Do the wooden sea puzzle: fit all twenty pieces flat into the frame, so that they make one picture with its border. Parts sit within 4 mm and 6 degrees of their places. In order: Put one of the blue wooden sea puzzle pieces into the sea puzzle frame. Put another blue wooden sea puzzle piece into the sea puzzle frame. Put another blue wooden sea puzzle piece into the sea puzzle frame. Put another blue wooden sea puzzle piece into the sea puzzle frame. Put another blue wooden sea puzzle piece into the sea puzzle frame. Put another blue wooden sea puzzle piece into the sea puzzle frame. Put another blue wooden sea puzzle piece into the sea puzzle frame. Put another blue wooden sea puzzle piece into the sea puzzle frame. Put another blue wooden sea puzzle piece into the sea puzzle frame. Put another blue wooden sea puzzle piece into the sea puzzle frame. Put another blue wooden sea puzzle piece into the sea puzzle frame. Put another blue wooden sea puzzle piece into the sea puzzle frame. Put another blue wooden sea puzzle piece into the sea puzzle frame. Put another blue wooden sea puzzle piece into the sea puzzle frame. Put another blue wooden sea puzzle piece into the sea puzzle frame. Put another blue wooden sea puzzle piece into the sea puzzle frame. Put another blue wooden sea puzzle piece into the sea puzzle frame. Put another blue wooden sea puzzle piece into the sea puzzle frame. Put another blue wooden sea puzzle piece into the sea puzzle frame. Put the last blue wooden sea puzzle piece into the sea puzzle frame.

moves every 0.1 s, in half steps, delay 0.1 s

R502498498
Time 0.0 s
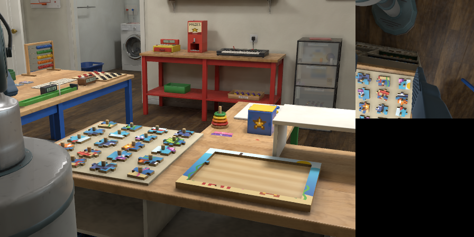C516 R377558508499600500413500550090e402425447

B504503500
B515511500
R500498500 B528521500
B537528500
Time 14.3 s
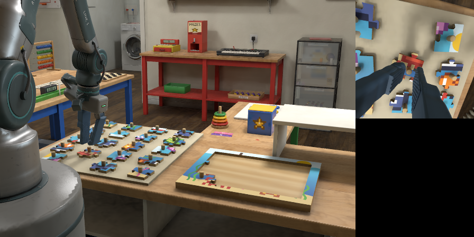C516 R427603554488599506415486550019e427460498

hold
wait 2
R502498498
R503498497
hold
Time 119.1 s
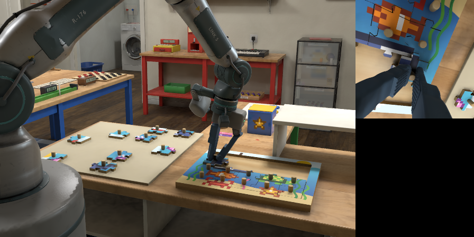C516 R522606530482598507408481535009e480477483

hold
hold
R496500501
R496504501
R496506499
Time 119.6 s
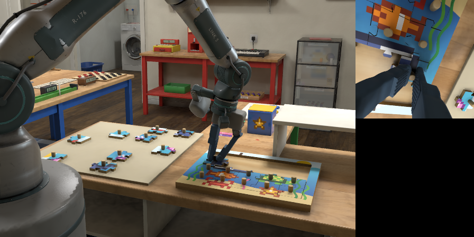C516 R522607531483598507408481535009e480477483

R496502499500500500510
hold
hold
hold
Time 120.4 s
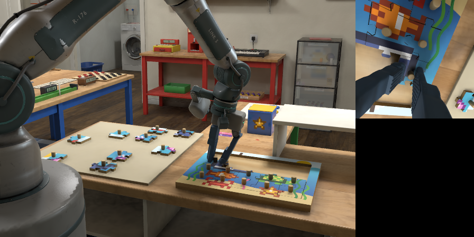C516 R522607531482598507408481535019e480477483

R486468538500498498500
R478482568
R467488591
R459494612500500498500
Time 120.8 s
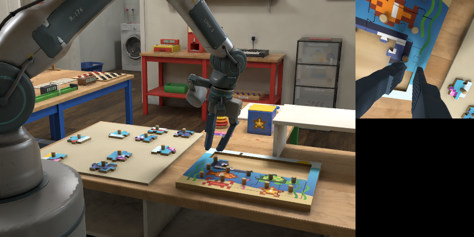C516 R520600538483598507408482535019e476476486

R456496623500498498500
R455498627500498498500
R455498627
R455498627502500498500
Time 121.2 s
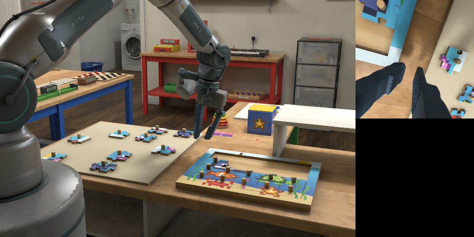C516 R512600563484599505407483534019e471483498

R456498625
R460500614502498498500
R465502598
R474506576
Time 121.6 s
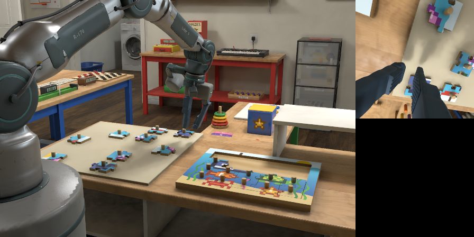C516 R503600588485599505407485534019e466497512

R481508553
R490512529502500500500
R494510512
R498506500
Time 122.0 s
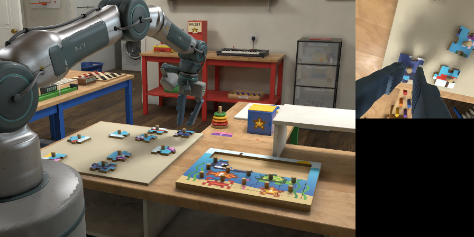C516 R499602601486599505407485533019e464510518

hold
hold
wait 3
R499498496
hold
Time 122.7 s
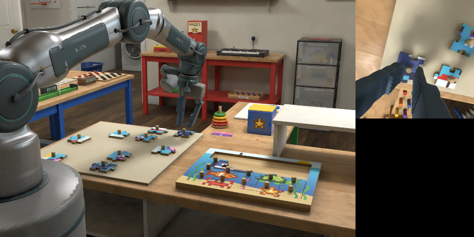C516 R499603601486599505407485533019e464511518

hold
R499496496
hold
R499500496
R497512497
R497522497
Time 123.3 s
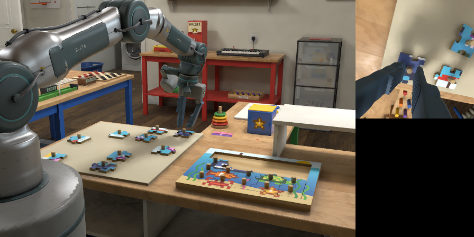C516 R500603601486599505407485533019e464510518

R499524496
R501518496
R499510496
R499504496502500500481
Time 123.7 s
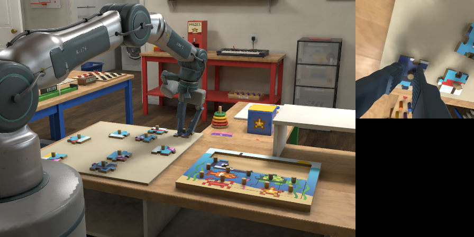C516 R500608601486599505407485533019e465513519

R498500498
hold
hold
hold
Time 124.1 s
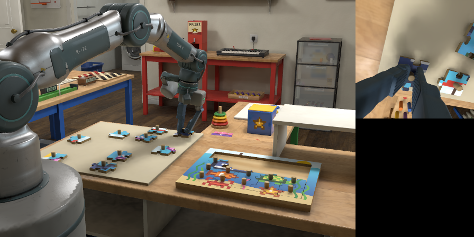C516 R500608601486599506407485533010e465513519

hold
hold
R499498496
R499492496
R499480496
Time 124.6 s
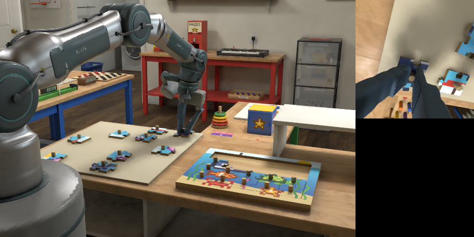C516 R500608601486599506407484533009e465513519

R501466494
R506458480
R514460464498502500500
R528468441
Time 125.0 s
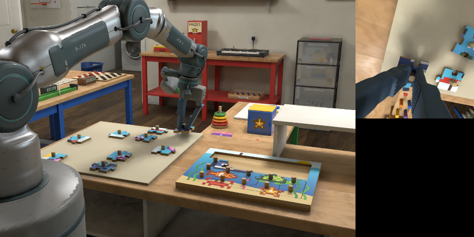C516 R500603599486599506407485533009e465508517

R539478419500502500500
R547486399500502502500
R553492388500504502500
R555498381
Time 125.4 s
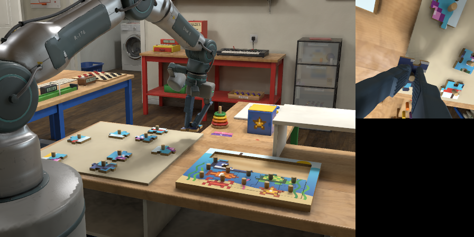C516 R507599584486599507407484534009e468495509

R555498381498502500500
R553496381498502500500
R554496383498504500500
R554496383498504500500
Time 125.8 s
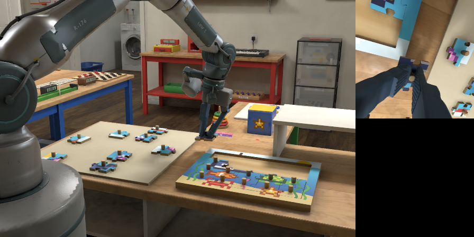C516 R519599560485599507408483536009e474484496

R554498385498504500500
R548498395
R541502407498502500500
R529510430
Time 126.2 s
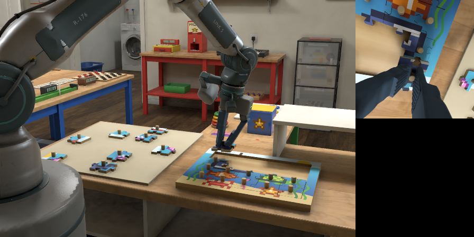C516 R530599537484598508409483539009e480479484

R522520450
R510524473
R503522487
R499512496
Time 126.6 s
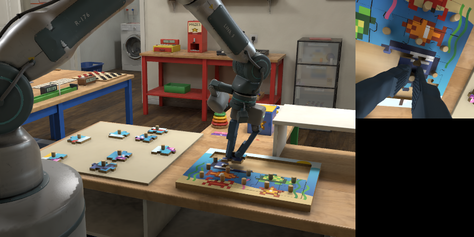C516 R535602526484598507410483539009e484480479

hold
R498496498502502500500
hold
hold
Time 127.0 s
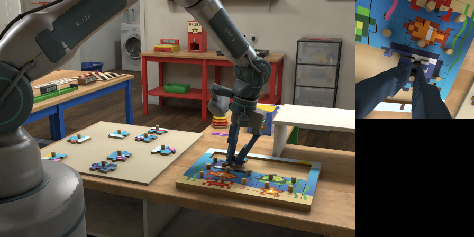C516 R535605525484599507410483540009e485480480

R498498500
hold
hold
R496500499500502500500
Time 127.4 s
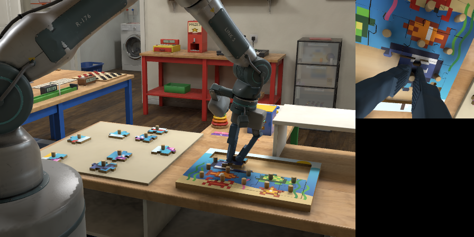C516 R535605525484598508410483540009e485480479

R496502499
R496504499500502502500
R498502498
R498502498
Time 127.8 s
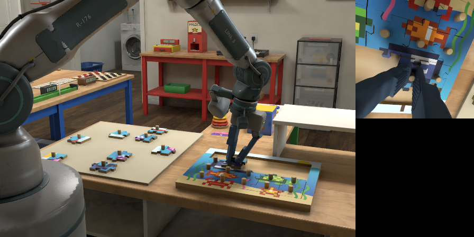C516 R535606525483598508411482541009e485481480

R498504498
hold
hold
R498500498
